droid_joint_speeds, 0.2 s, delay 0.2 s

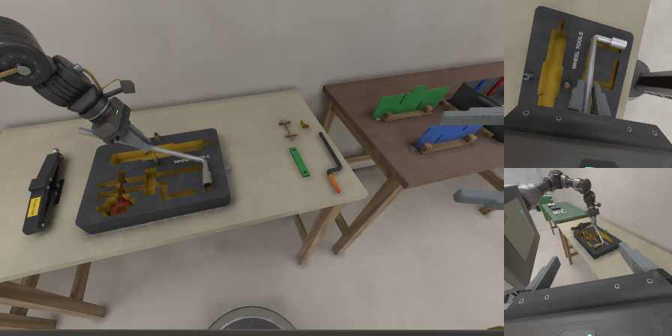R joints -10 71 52 144 -45 39 -89, 321 -270 390, 28 93 -24, 95 -23 20, 110. L joints 114 50 -118 102 -54 23 -109, 548 289 186, 9 -41 -91, -97 -24 1, 16. Torso joints 765. Base. Head 0 50. Camera 127 0 595, 64 0 -77, 0 -100 0

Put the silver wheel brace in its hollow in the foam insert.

[0.00, 0.00, 0.00, 0.01, 0.01, -0.01, 0.01, 0.00, -0.23, 0.09, -0.04, -0.02, 0.16, -0.15, -0.14, 1.00, 0.000, 0.000, 0.000, 0.00, 0.00, 0.00]
